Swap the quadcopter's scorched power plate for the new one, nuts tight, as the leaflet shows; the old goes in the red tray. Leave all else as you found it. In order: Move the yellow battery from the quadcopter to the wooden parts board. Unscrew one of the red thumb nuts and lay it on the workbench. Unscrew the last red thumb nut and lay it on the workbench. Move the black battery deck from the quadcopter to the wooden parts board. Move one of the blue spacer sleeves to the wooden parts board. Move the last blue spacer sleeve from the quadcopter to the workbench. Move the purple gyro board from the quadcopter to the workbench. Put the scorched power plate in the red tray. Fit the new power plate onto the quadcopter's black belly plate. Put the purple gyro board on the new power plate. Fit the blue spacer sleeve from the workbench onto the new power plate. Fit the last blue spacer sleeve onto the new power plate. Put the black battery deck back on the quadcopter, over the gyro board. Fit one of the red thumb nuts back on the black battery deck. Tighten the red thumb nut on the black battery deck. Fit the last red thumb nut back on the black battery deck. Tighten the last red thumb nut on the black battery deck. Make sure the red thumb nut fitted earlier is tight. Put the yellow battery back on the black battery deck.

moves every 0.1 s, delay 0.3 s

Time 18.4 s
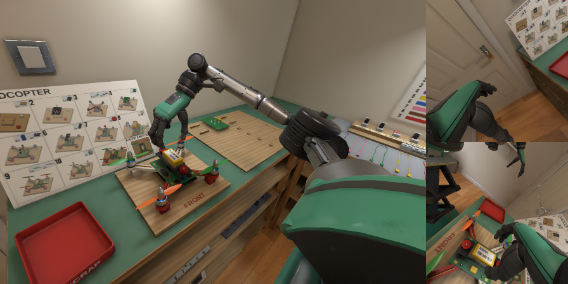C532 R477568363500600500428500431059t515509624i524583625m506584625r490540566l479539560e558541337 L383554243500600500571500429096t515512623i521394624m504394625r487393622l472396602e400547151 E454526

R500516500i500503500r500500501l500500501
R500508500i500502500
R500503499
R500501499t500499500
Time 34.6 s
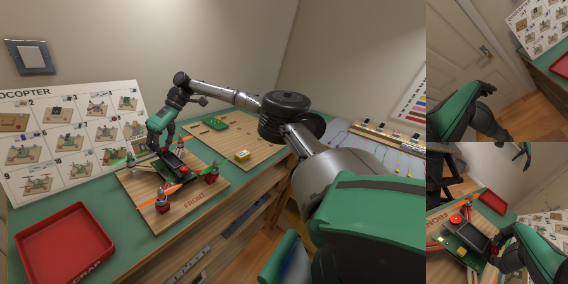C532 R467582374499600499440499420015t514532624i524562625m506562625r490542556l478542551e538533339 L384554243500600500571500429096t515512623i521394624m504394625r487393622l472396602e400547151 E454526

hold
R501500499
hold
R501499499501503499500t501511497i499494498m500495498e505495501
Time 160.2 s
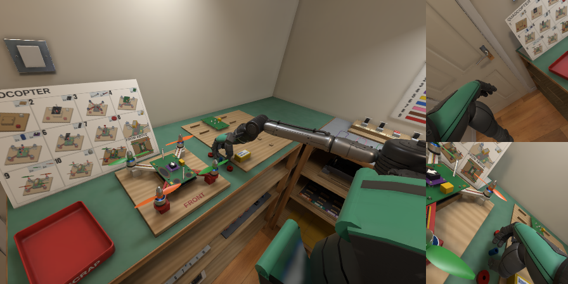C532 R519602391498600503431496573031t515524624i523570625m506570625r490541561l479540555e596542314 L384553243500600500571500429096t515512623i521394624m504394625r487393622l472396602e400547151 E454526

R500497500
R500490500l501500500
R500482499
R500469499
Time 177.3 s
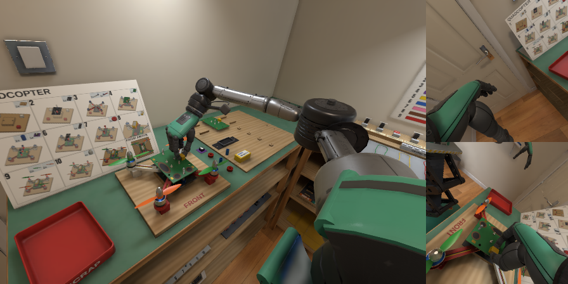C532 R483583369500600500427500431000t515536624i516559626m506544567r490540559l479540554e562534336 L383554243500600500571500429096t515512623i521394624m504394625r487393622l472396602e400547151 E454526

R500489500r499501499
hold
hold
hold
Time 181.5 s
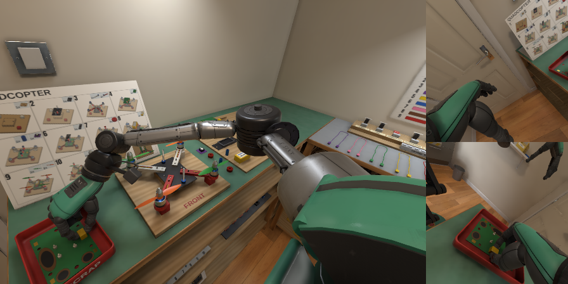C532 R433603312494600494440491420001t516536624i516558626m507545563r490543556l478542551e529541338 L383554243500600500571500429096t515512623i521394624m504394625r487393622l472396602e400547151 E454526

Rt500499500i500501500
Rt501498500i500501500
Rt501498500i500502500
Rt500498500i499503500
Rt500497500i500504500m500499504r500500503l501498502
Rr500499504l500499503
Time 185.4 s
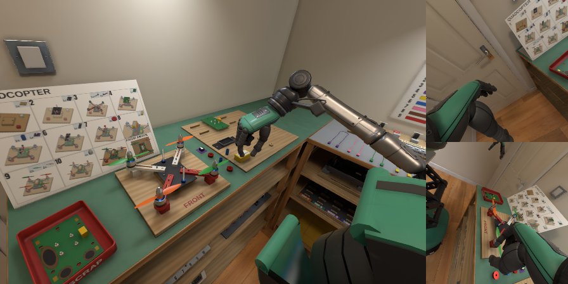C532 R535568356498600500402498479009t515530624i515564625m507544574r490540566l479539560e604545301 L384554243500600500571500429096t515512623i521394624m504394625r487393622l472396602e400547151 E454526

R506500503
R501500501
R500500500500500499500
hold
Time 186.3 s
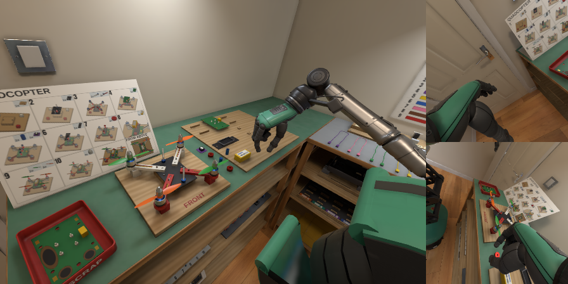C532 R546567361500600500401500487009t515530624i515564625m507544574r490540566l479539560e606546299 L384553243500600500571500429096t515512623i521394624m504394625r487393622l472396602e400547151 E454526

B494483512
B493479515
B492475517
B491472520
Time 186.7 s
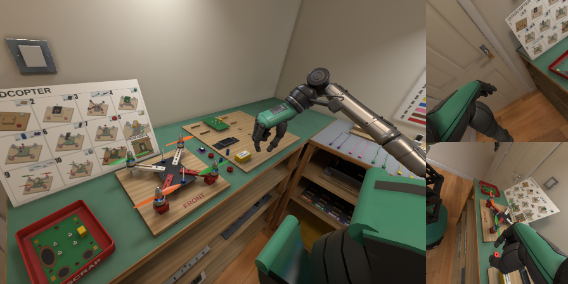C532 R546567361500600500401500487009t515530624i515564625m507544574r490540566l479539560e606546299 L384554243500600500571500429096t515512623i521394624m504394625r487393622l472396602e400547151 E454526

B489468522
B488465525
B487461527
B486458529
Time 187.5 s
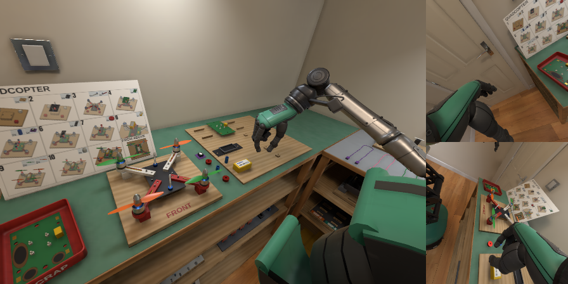C532 R546567361500600500401500487009t515530624i515564625m507544574r490540566l479539560e606546299 L384553243500600500571500429096t515512623i521394624m504394625r487393622l472396602e400547151 E454526

B484449536
B483447536
B483447537
B483447537
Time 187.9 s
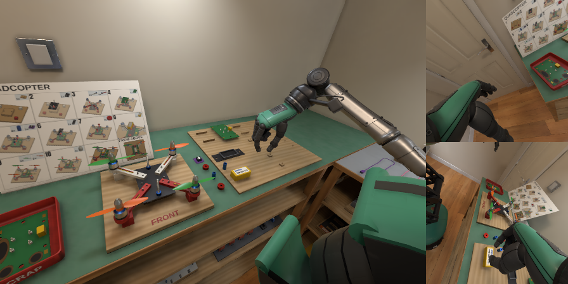C532 R546567361500600500401500487009t515530624i515564625m507544574r490540566l479539560e606546299 L384553243500600500571500429096t515512623i521394624m504394625r487393622l472396602e400547151 E454526

B483447537
B483448536
B484449536
B484450535
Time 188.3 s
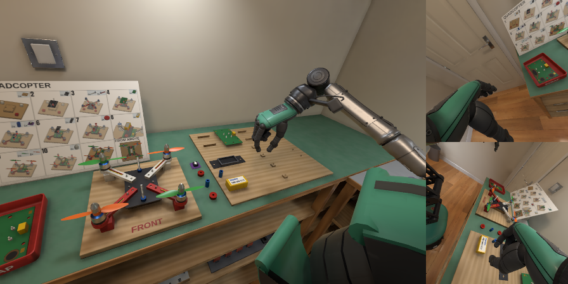C532 R546567361500600500401500487009t515530624i515564625m507544574r490540566l479539560e606546299 L384553243500600500571500429096t515512623i521394624m504394625r487393622l472396602e400547151 E454526

B484451534
B485453532
B486456531
B486459529
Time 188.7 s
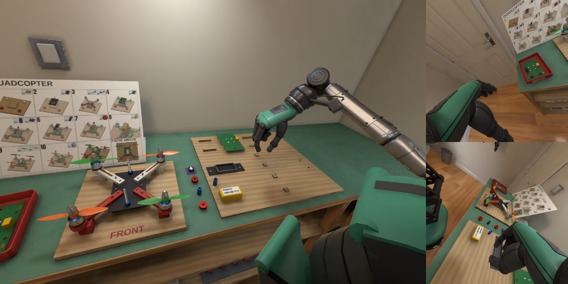C532 R546567361500600500401500487009t515530624i515564625m507544574r490540566l479539560e606546299 L384553243500600500571500429096t515512623i521394624m504394625r487393622l472396602e400547151 E454526

B487461527
B488464525
B489468523
B490471520
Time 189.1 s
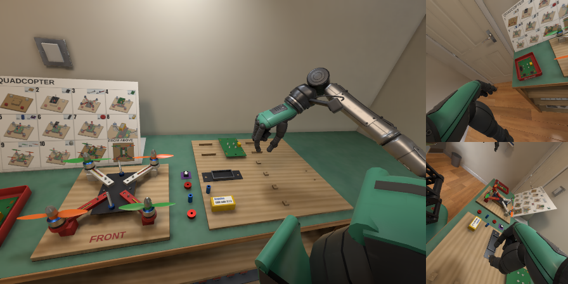C532 R546567361500600500401500487009t515530624i515564625m507544574r490540566l479539560e605546298 L384553243500600500570500429096t515512623i521394624m504394625r487393622l472396602e399547151 E454526

B492475517
B493479515
B494483512
B495487509
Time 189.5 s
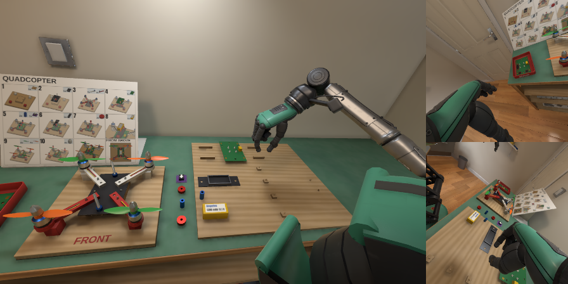C532 R546567361500600500401500487009t515530624i515564625m507544574r490540566l479539560e605546299 L384553243500600500571500429096t515512623i521394624m504394625r487393622l472396602e399547151 E454526

B497492506
B499496503
hold
hold
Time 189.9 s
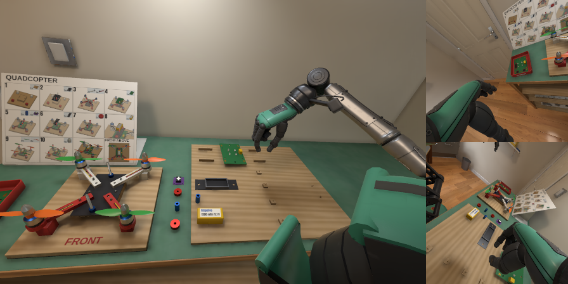C532 R546567361500600500401500487009t515530624i515564625m507544574r490540566l479539560e605546298 L384553243500600500571500429096t515512623i521394624m504394625r487393622l472396602e399547151 E454526

hold
hold
R500503507t500498500i499502500
R498506515t500496500i499503500
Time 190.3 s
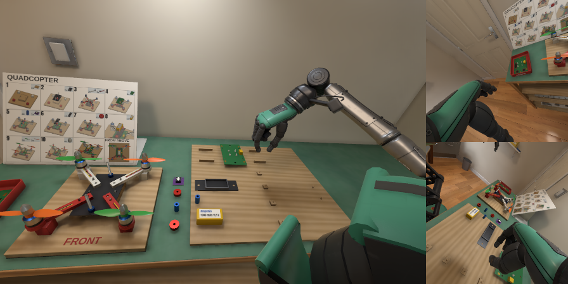C532 R546567361500600500401500487009t515530624i515564625m507544574r490540566l479539560e606546299 L384553243500600500571500429096t515512623i521394624m504394625r487393622l472396602e400547151 E454526

R496511526t500497500i500503500
R495516535
R495520542
R494523546
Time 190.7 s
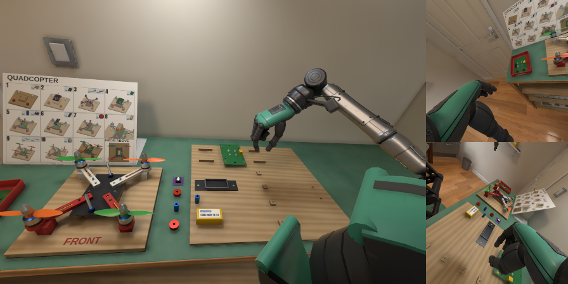C532 R545568364500600500401500487011t515528624i515565625m507544574r490540566l479539560e605545301 L384553243500600500571500429096t515512623i521394624m504394625r487393622l472396602e400547151 E454526

R494525547
R494526545
R495525542
R495523537
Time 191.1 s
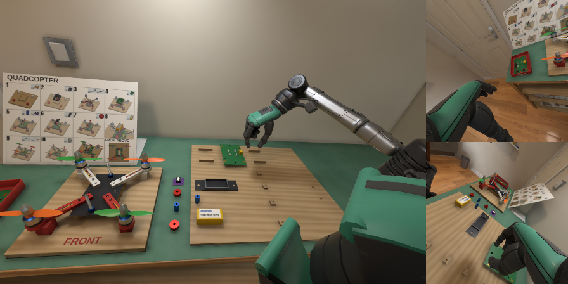C532 R543576381500600499401500486014t515527624i515567625m507544574r490540566l479539560e597541312 L384553243500600500571500429096t515512623i521394624m504394625r487393622l472396602e400547151 E454526

R497517526
R498510515
R500505508
R500502505
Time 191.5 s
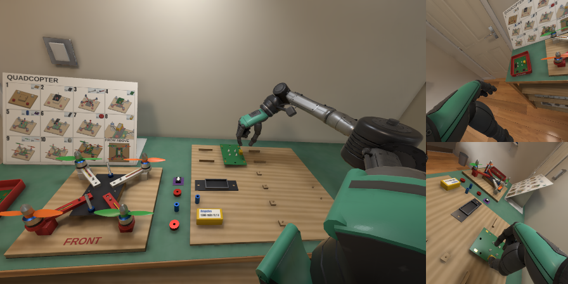C532 R541586398500600499401500487014t515527624i515567625m507544574r490540566l479539560e583537325 L384553243500600500571500429096t515512623i521394624m504394625r487393622l472396602e400547151 E454526

R500501502
R499501501500500500500
hold
hold
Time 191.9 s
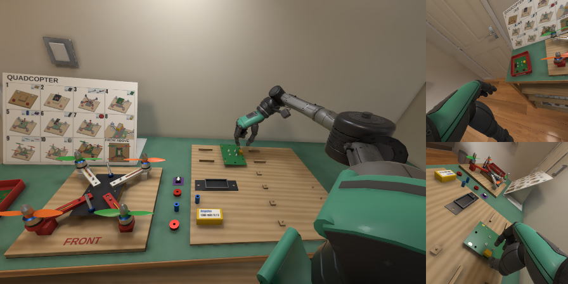C532 R541589403500600500401500487014t515527624i515567625m507544574r490540566l479539560e578537329 L384553243500600500571500429096t515512623i521394624m504394625r487393622l472396602e400547151 E454526

hold
R500504500500502500500
R499509499500503500500
R500515499500503500500
R500518499
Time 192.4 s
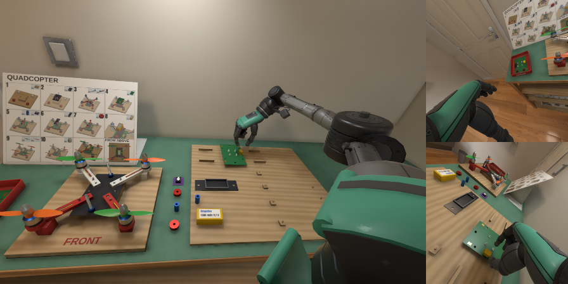C532 R540590403500600500401500487014t515527624i515567625m507544574r490540566l479539560e577537329 L384553243500600500571500429096t515512623i521394624m504394625r487393622l472396602e400547151 E454526

R500516500
R500510500
R500504500
R500502499
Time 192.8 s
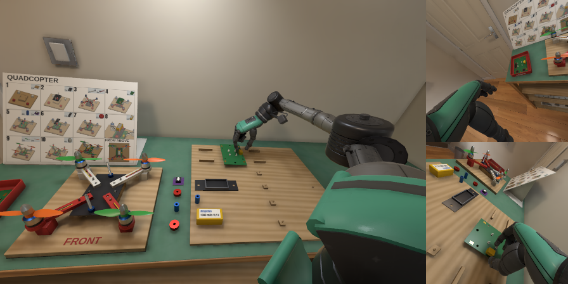C532 R540595403500600500400500490014t515527624i515567625m507544574r490540566l479539560e578538329 L384553243500600500571500429096t515512623i521394624m504394625r487393622l472396602e400547151 E454526

hold
hold
hold
Rt500506500i500496500
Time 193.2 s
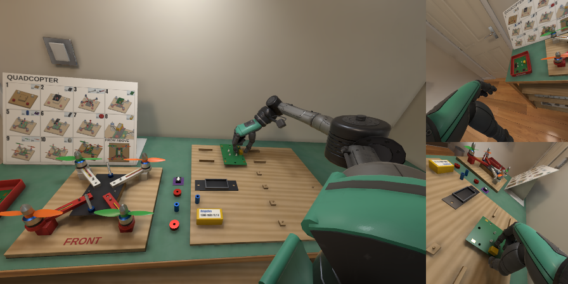C532 R540598403500600500400500490014t515527624i515567625m507544574r490540566l479539560e578539329 L384553243500600500571500429096t515512623i521394624m504394625r487393622l472396602e400547151 E454526

hold
Rt500506500
Rt500505500i500496500
Rt500505500i500496500
Rt500505500i500496500
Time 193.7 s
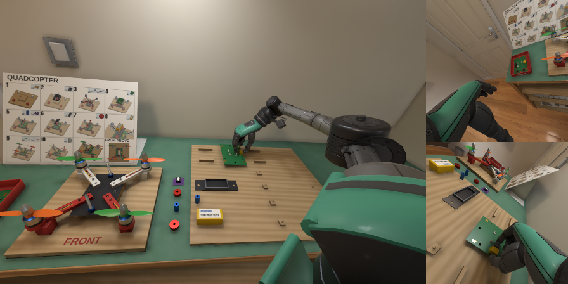C532 R540598403500600500400500490007t515531625i515564625m507544574r490540566l479539560e578539329 L384553243500600500571500429096t515512623i521394624m504394625r487393622l472396602e400547151 E454526

Rt500500499
Rt501505498i501496499m499500499
Rt501510497i501491497m500500497r500500497l500500498
Rt501514496i502488496l501500497
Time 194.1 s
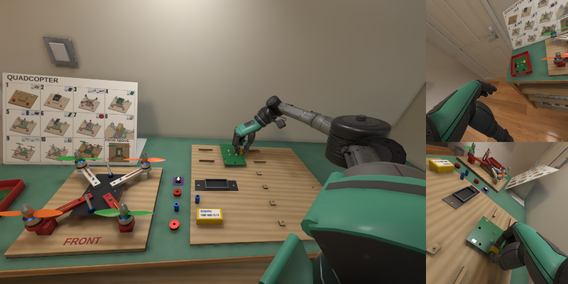C532 R540598403500600500400500490002t515535625i515561626m507544574r490540566l479539560e578539329 L384553243500600500571500429096t515512623i521394624m504394625r487393622l472396602e400547151 E454526

R500498500m500500497r500500497
R500494500i502488496m500500497r500500497l501501498
R500487499m500500497r500500497l501500498
R499478498m500500497r500500497l500500498
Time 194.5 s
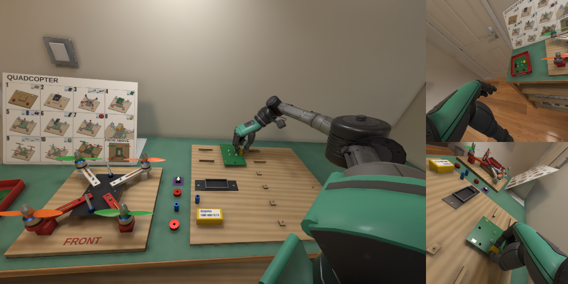C532 R540598403500600500400500490000t515537624i516560625m507544572r490540564l479540557e578539329 L384553243500600500571500429096t515512623i521394624m504394625r487393622l472396602e400547151 E454526

R495469492500498500500
R490463481500495500500m500500497r500501497l500500498
R484465470500493500500
R479473461500491500500t502512496m500500497r500501498l500501498
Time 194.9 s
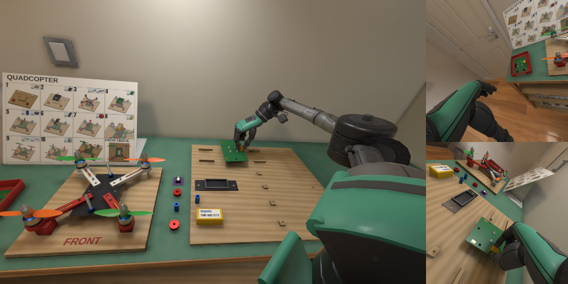C532 R540592403500600500401500490000t515537624i516560625m507544568r490540560l479540555e579538328 L384553243500600500571500429096t515512623i521394624m504394625r487393622l472396602e400547151 E454526

R476480455499489500500
R475484453499489501500m500500497r500501498l500501498
R474485454499489501500
R472486455499489500500e507504493
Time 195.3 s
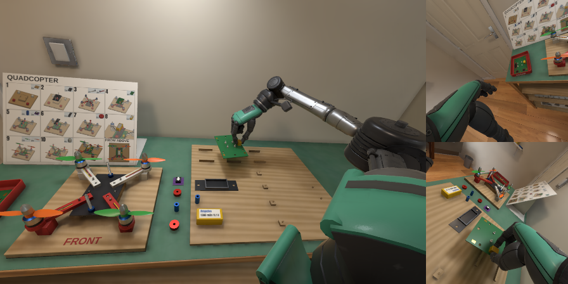C532 R532579389501600501402501479000t515537624i516560625m507545565r490541558l478540553e587537323 L384553243500600500571500429096t515512623i521394624m504394625r487393622l472396602e400547151 E454526

R468487458499488500500r499502499l500501499e500502500
R462489463499488501500
R455491471499487501500
R450495479499487500500
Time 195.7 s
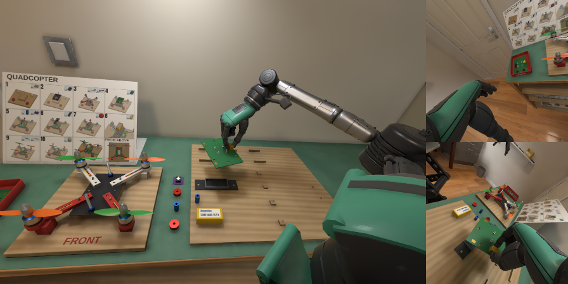C532 R521572370501600501407501463000t515537624i516560625m507545563r490541556l478541551e592537318 L384553243500600500570500429096t515512623i521394624m504394625r487393622l472396602e400546151 E454526

R447497485499488500500e467486524 Le500500501
R446498490499489501500
R448497493500489501500
R452500494499490501500
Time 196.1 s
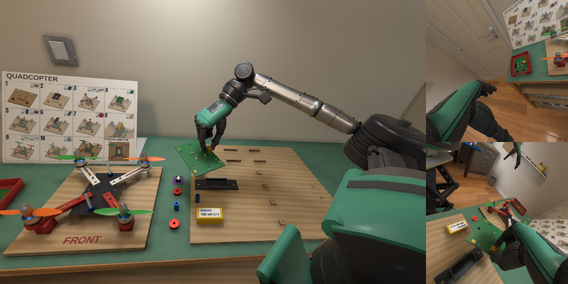C532 R502569359501600500415501447000t515537624i516560625m507545563r490543555l478542551e586536323 L384553242500600500571500429096t515512623i521394624m504394625r487393622l472396602e400547151 E454526

R460498495500491501500
R472499497500494501500
R484499498500497501500
R494500499
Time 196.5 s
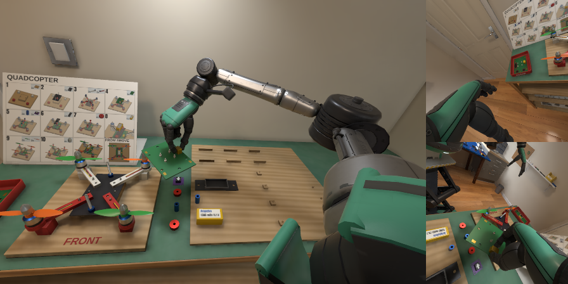C532 R481569356500600500425500434000t515537624i516560625m507545563r490543555l478542551e570531333 L384553243500600500570500429096t515512623i521394624m504394625r487393622l472396602e400548151 E454526

hold
hold
hold
hold
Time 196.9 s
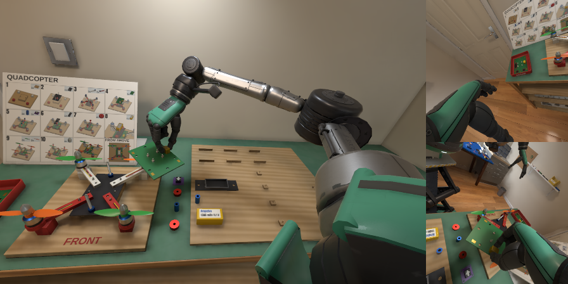C532 R474569355500600500428500431000t515537624i516560625m507545563r490543555l478542551e562529335 L384553243500600500570500429096t515512623i521394624m504394625r487393622l472396602e400548151 E454526

hold
R501499500
hold
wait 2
B501501499
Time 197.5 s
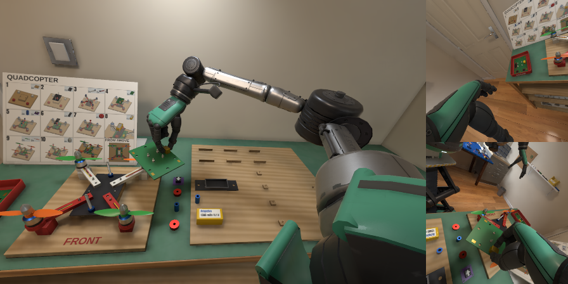C532 R475569355500600500428500431000t515537624i516560625m507545563r490543555l478542551e562530335 L384553243500600500571500429096t515512623i521394624m504394625r487393622l472396602e400548151 E454526

B502506495
B505514490
B508521485
R497499498 B511528480
B514535475
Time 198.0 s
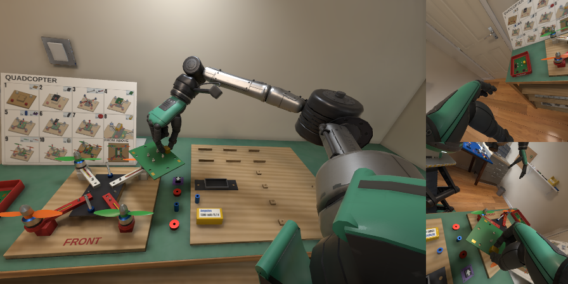C532 R475569355499600500427499431000t515537624i516560625m507545563r490543555l478542551e562529335 L383553243499600500570500429096t515512623i521394624m504394625r487393622l472396602e400547151 E454526

B517541470
B519546466
B521552462
B523557458
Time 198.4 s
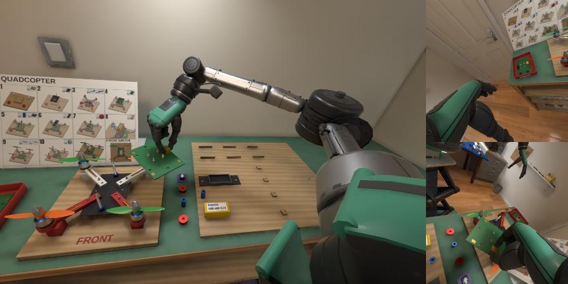C532 R475569355499600500427499431000t515537624i516560625m507545563r490543555l478542551e563530337 L384553243499600500570500429096t515512623i521394624m504394625r487393622l472396602e402548151 E454526

B525560455
B526563454
B528565452
B529567450
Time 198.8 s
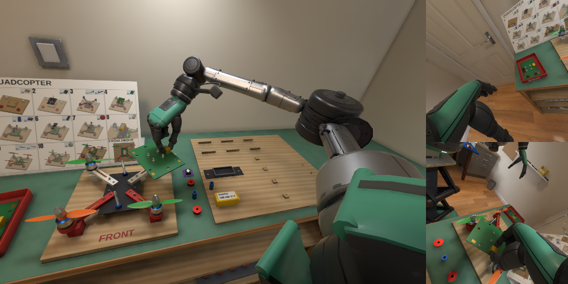C532 R475569355499600500427499431000t515537624i516560625m507545563r490543555l478542551e563530338 L384553243499600500571500429096t515512623i521394624m504394625r487393622l472396602e403548151 E454526

B529568450
B528568450
B528566451
B527565452
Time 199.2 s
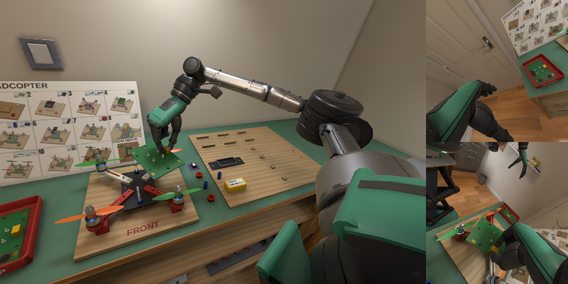C532 R475569355499600500427500431000t515537624i516560625m507545563r490543555l478542551e563530338 L384553243500600500570500429096t515512623i521394624m504394625r487393622l472396602e404548151 E454526

B526563454
B525559456
B523555459
B521551462
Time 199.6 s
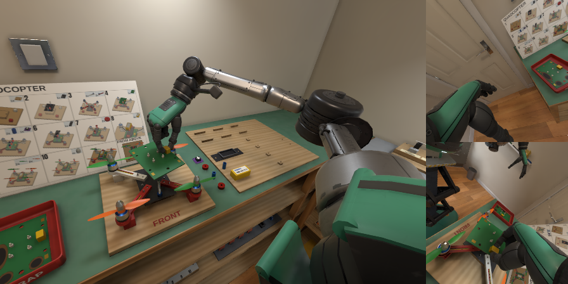C532 R475569355500600500428500431000t515537624i516560625m507545563r490543555l478542551e563530338 L384553243500600500570500429096t515512623i521394624m504394625r487393622l472396602e404548151 E454526

B519546466
B516540471
B513533476
B510527481
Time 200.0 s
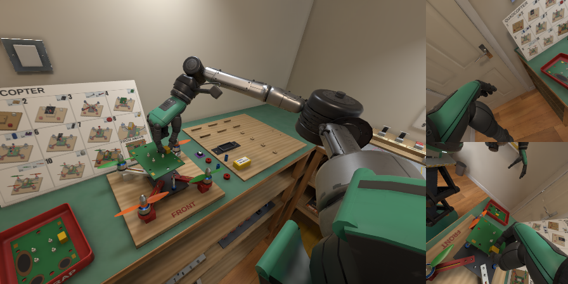C532 R475569355500600500428500431000t515537624i516560625m507545563r490543555l478542551e563530337 L384553243500600500571500429096t515512623i521394624m504394625r487393622l472396602e403548151 E454526

B508520486
B505512491
B502505496
hold
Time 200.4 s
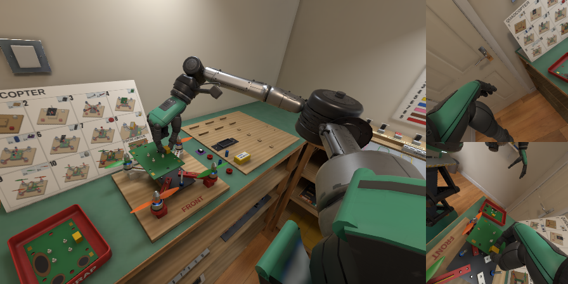C532 R475569355500600500428500431000t515537624i516560625m507545563r490543555l478542551e563530336 L384554243500600500571500429096t515512623i521394624m504394625r487393622l472396602e401548151 E454526

hold
hold
hold
hold
